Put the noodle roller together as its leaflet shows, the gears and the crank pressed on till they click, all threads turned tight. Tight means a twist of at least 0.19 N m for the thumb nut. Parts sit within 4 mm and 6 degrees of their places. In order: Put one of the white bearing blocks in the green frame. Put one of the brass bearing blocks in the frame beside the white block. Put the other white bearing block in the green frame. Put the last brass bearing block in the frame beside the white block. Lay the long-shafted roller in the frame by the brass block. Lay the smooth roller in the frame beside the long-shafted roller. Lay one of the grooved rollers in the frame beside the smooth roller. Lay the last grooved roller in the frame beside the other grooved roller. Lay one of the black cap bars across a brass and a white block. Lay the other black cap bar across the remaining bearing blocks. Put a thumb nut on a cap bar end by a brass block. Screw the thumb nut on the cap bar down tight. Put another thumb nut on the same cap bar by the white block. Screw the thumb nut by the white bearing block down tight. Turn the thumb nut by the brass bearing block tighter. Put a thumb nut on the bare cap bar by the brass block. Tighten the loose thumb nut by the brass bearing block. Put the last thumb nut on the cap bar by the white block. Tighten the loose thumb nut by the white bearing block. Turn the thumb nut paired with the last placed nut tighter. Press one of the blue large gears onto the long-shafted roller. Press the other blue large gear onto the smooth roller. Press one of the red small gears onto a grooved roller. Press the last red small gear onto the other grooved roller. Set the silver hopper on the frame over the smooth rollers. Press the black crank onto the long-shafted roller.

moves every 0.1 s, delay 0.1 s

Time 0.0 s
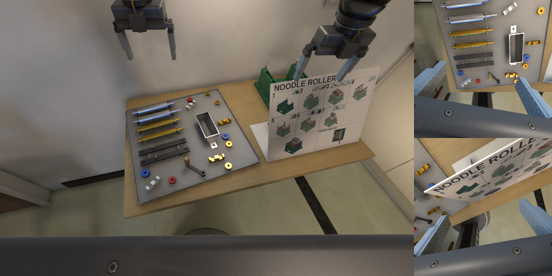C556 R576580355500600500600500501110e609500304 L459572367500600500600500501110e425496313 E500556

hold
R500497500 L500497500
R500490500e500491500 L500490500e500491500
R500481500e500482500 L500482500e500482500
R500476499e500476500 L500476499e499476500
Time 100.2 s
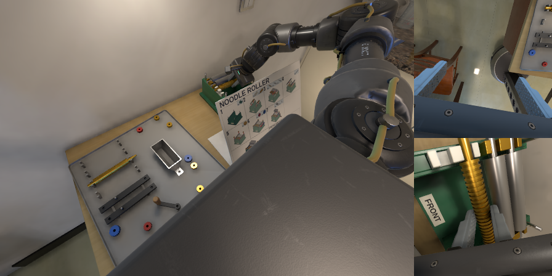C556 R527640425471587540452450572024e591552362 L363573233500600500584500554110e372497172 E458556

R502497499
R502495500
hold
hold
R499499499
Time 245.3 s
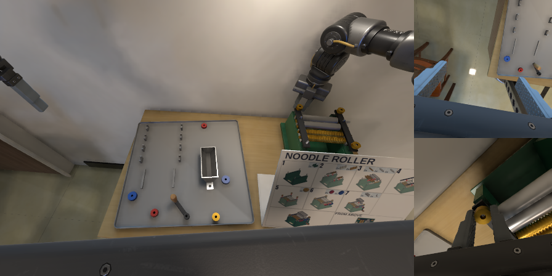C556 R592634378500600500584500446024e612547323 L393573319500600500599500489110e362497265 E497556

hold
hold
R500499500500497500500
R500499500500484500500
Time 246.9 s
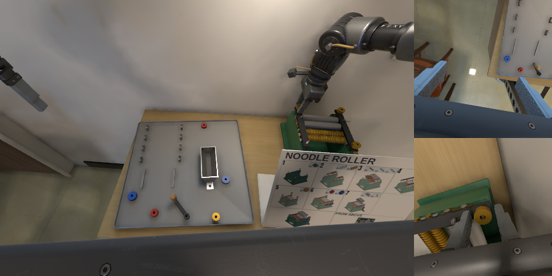C556 R592634377500600500506500600037e610539324 L393572319500600500599500489110e362497265 E497556

R500500500501458500475e502501499
R500500500501474500500
hold
hold
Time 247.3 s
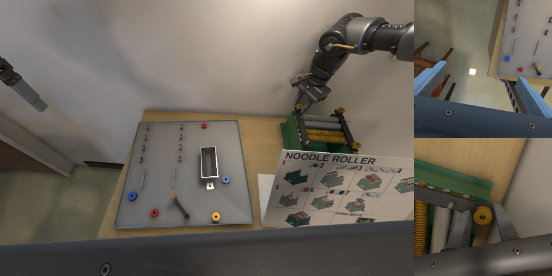C556 R592634378500600500457500590029e610539324 L393572319500600500599500489110e362497265 E497556

R500499500500500500500
hold
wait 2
R500499500500516500500
R500499500500533500500
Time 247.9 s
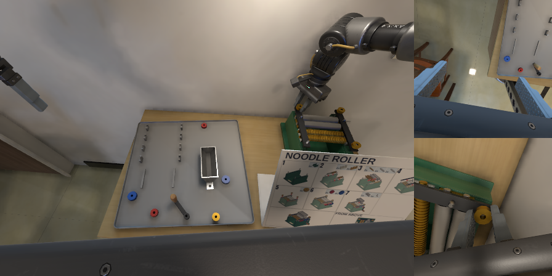C556 R592634377500600500458500591025e610539323 L393572319500600500599500489110e362497265 E497556

R499499500500547500500
R499499500500554500500
R499499500500558500500
R500499500500558500500e501507500
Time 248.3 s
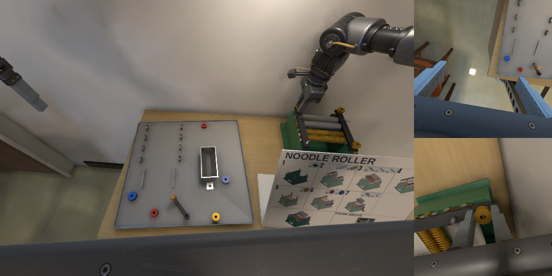C556 R592634377500600500523500597025e611543323 L393572319500600500599500489110e362497265 E497556

R500500500500559500500e500502500
R500500500500559500500e500498500
R500500500500559500500
R499500500500558500500e500498500
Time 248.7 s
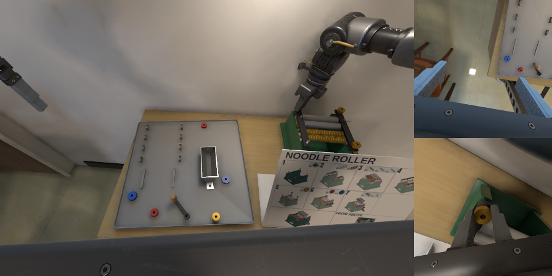C556 R593634378500600500587500550025e612544323 L393572319500600500599500489110e362497265 E497556

R500500500500558500500
R500500500500557500500e500501500
R500500500500552500500e500501500
R500500500500544500512
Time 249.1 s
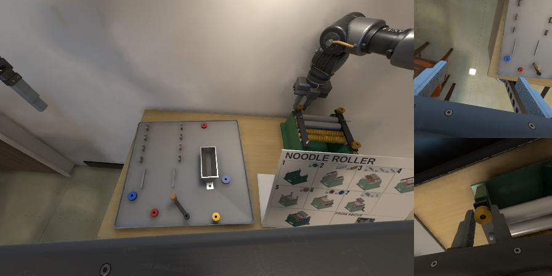C556 R592634377500600500596500473025e612545323 L393572319500600500599500489110e362497265 E497556

R500500500500526500500
R500500500500510500500
hold
R500500500500497500500
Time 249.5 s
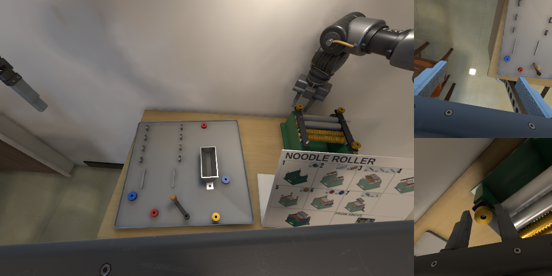C556 R592634378500600500583500445037e612546323 L393572319500600500599500489110e362497265 E497556

R500499500500484500500
R500499500500468500500e499490500
R500500500500455500500
R499500500500446500500
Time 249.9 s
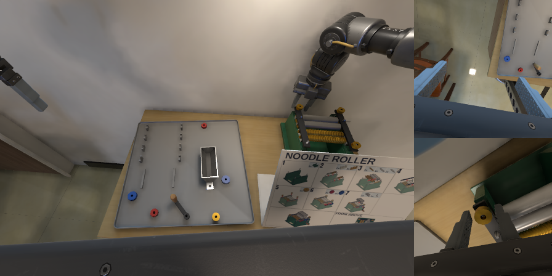C556 R592634378500600500596500471037e611544323 L393572319500600500599500489110e362497265 E497556

R499500500500442500500
R500499500500441500500
R501500499500443500500
R500500499500442500500
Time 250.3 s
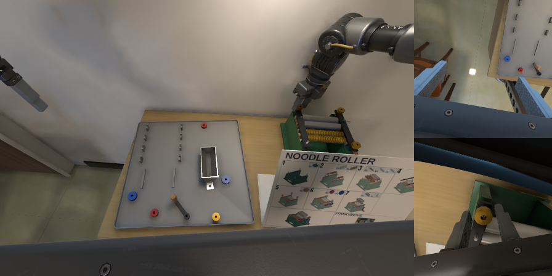C556 R592634378500600500588500548037e610541324 L393572319500600500599500489110e362497265 E497556

R500500500500442500500e500500500
R500499500500442500500
R501500500500442500500e500500500
R500500500500443500500e502502499
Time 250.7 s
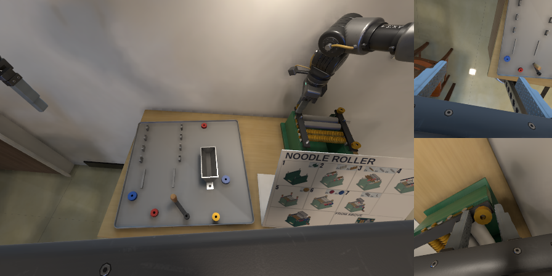C556 R592634377500600500526500597037e610540324 L393572319500600500599500489110e362497265 E497556

R500500500500449500500
R500500500500458500475
R500500500500474500500
Re502502499
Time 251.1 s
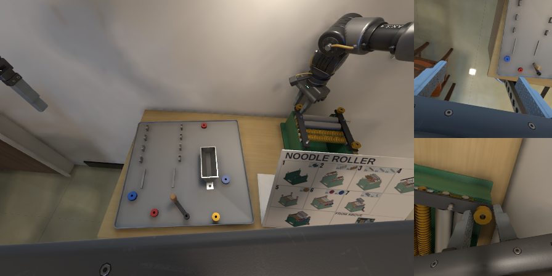C556 R592634377500600500461500592027e610539324 L393572319500600500599500489110e362497265 E497556

hold
hold
hold
hold
R500499500500516500500
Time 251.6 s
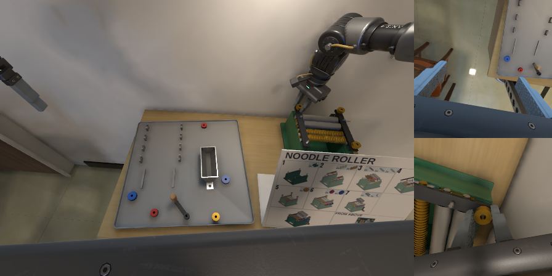C556 R592634378500600500457500590026e610540324 L393572319500600500599500489110e362497265 E497556

R500499500500533500500
R500499500500547500500
R500499500500554500500
R500499500500557500500
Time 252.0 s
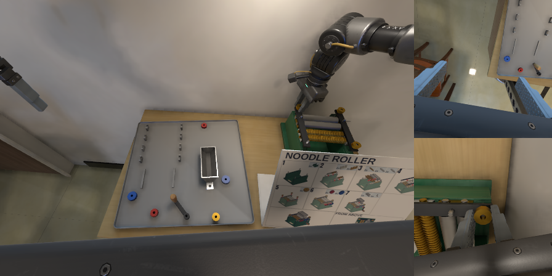C556 R592634377500600500494500600026e611542323 L393572319500600500599500489110e362497265 E497556

R500499500500557500500e500502500
R500499500500558500500
R500499500500559500500e500499500
R500499500500559500500e500500500
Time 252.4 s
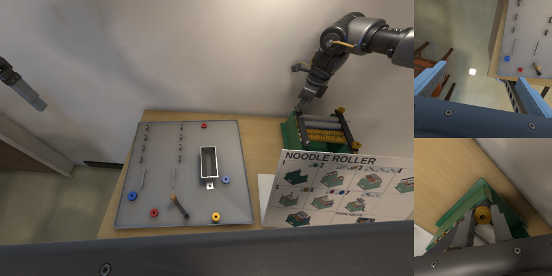C556 R592633378500600500567500574026e612544323 L393572319500600500599500489110e362497265 E497556

R500499500500558500500e500499500
R500499500500558500500e500500500
R500499500500557500500
R500499500500552500500e499500500
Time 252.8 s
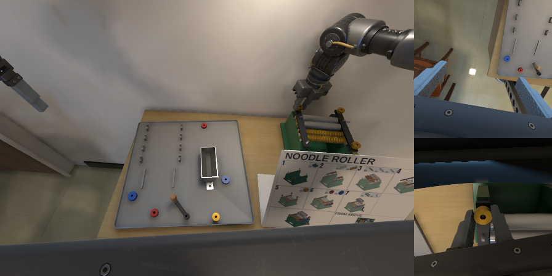C556 R592634377500600500600500502026e612545323 L393573319500600500599500489110e362497265 E497556

R500499500500542500511
R500499500500526500500
R500499500500510500500
hold
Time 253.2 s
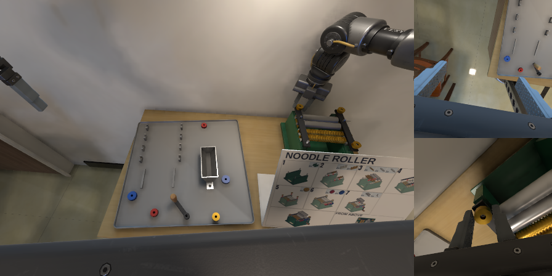C556 R592633378500600500584501446036e612545323 L393572319500600500599500489110e362497265 E497556

R500501499500497500500
R500501500500484500500
R500500500500468500500e497491501
R499499500500454500500
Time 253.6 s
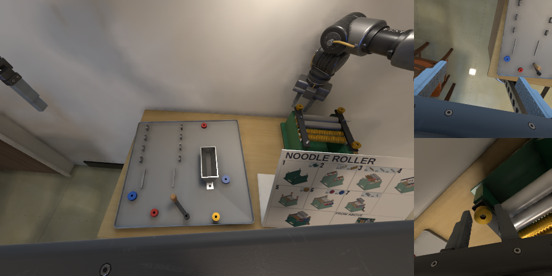C556 R592634378500600500587500451037e612545323 L393572319500600500599500489110e362497265 E497556

R499499499500446500500
R500500500500443500500
R500500500500443499500
R500500500500442500500
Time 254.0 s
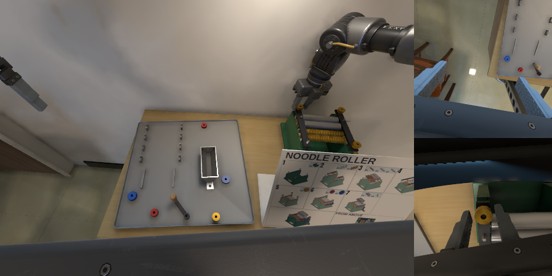C556 R592633378500600500598500520037e611541323 L393572319500600500599500489110e362497265 E497556

R500500500500442500500
R501500500500442500500e500499500
R500499500500442500500
R500500500500442500500e502501499
